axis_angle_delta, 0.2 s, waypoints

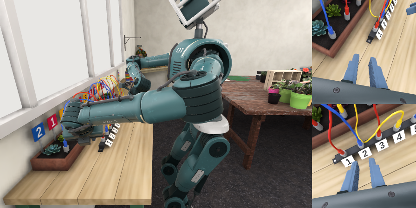R 402 56 133, 55 -14 -82, -25 -97 0, 21. L 470 295 150, 19 -68 -71, -96 -27 0, 21. Base. Camera 238 824 466, -2 -94 -33, -100 1 1

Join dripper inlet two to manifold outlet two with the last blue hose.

right position: -1.3 0.3 2.4; rotation: 0.22 0.97 -0.09 2.5
left position: -4.6 0.2 1.5; rotation: -0.47 0.60 -0.65 0.4
